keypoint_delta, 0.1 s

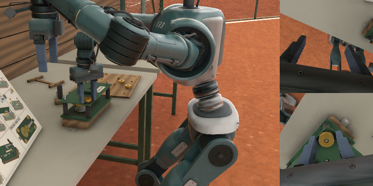R -180 442 1112, 0 100 0, -78 0 -63, 38. L -240 242 859, 0 100 0, 6 0 100, 80. Base. Camera 559, 1 35 94, 100 -2 0

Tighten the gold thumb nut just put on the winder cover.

R500500499475500520525500484 L500500500 B500500500
